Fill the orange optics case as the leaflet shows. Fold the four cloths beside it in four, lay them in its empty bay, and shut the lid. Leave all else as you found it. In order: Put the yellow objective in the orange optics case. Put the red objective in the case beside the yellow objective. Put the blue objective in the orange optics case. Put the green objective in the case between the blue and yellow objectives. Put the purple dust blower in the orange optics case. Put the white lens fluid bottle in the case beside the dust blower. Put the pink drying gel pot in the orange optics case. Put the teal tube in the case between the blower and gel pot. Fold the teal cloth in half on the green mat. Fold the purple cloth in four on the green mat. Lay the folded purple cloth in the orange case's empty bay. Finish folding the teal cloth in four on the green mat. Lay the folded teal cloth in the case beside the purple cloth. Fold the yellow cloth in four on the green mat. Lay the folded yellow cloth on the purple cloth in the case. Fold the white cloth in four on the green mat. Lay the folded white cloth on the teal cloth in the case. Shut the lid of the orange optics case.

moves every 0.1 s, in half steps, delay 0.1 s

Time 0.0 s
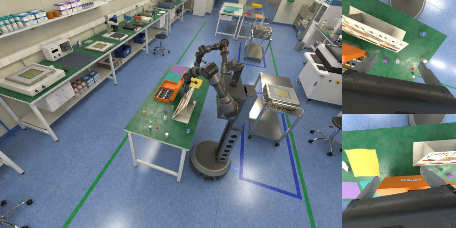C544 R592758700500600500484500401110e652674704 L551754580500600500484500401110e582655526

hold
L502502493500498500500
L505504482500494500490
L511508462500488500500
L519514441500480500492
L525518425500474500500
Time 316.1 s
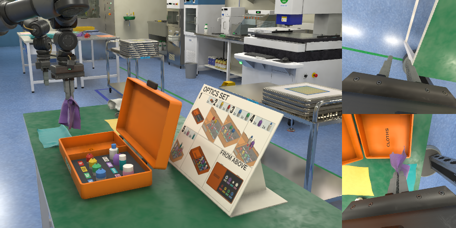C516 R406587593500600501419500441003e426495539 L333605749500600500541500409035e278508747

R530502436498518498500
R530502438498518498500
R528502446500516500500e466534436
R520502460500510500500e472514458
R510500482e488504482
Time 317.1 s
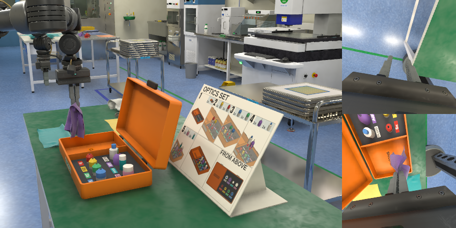C516 R416588574500600500410500456003e417507515 L333605749500600500541500409035e278508747

hold
hold
hold
hold
hold
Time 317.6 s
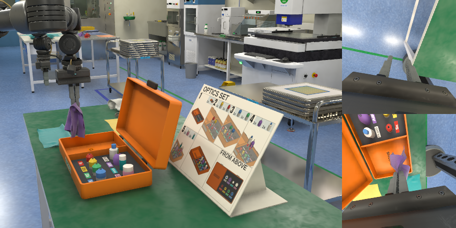C516 R416587574500600500410500456003e417507515 L333605749500600500541500409035e278508747

hold
hold
hold
R500508500
R500518500
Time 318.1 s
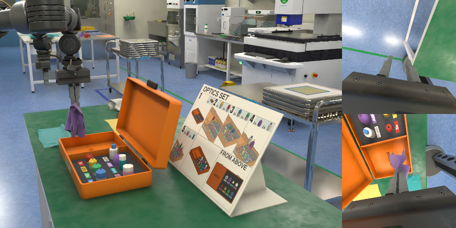C516 R416587574500600500410500456003e417507515 L333605749500600500541500409035e278508747

R502534500500502500500
R502548502500504500500e508518510
R502560502500504500500e510524512
R504562504500504500500e512524514
R514552506e512516518
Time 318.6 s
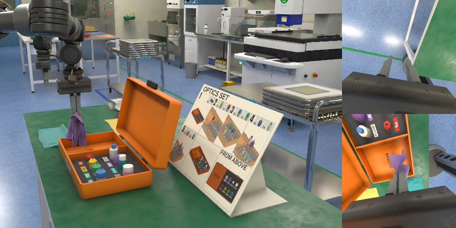C516 R416598574500600500409500458003e418510518 L332605749500600500541500409035e278508747

R522542510e512514518
R528532514e512510520
R532526514e510512516
R536522516e512510520
R536520516e512512522
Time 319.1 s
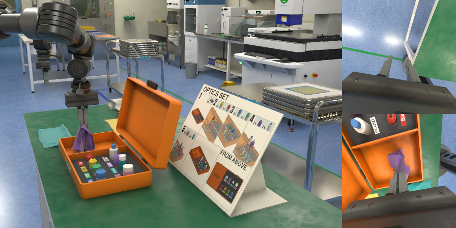C516 R422609577500600500409500459003e422514523 L333605749500600500541500409035e278508747

R534522514e512512522
R532526514e510512518
R532526514e512514520
R532526514e512516522
R528526514e510516520 Le500498500
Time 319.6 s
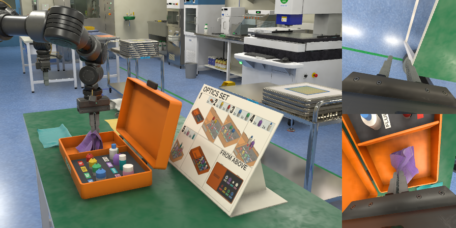C516 R431616581500600500409500459003e425517529 L332605749500600500541500409035e278508747

R526528512
R522528510
R520528508
R518526508
R516522508
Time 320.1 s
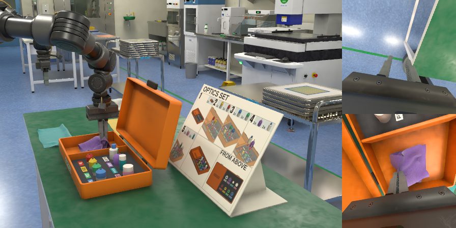C516 R438623584500600500409500459003e427520534 L333605749500600500541500409035e278508747

R512516504
R508510502
hold
hold
R500500500
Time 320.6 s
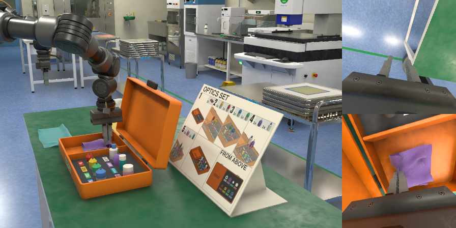C516 R441627585500600500409500459003e428522537 L333605749500600500541500409035e278508747

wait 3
R502500502500500500508
R504500502
R506500502500500500515
R506500504
R508500504
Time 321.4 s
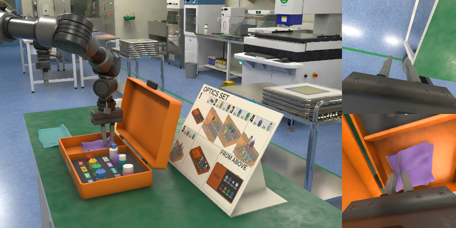C516 R442627586500600500409500459022e428522538 L333605749500600500541500409035e278508747

R510496504
R510488504
R506474504
R502462502
R494452500
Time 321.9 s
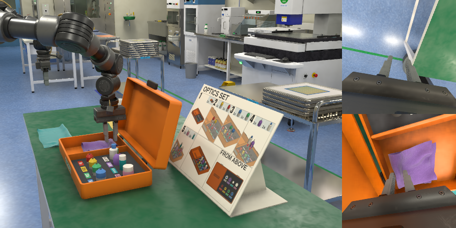C516 R444625587500600500409500459022e429521538 L333605749500600500541500409035e278508747

R482448500500500500506
R464448502
R448454502500500500508
R454466504
R470478502
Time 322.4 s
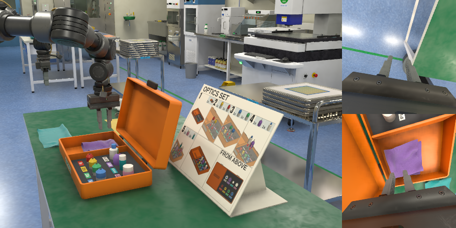C516 R437612587500600500409501459022e427517533 L333605749500600500541500409035e278508747

R486492500
R496498500
hold
hold
hold
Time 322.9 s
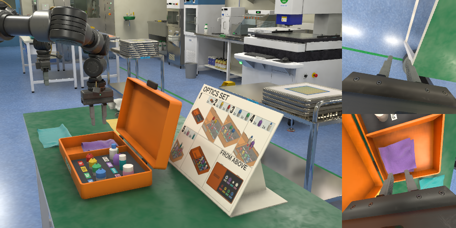C516 R433609587500600500409500459030e426516532 L333605749500600500541500409035e278508747

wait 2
R490502506 L504500492500504500500
R478502512500500500504 L510502480498510498500
R462504524e510494526 L518504464498518498500e504502500
R446506534500500500504 L524504450498526496503e520502492
R432506540 L532504438496532496500e528500488
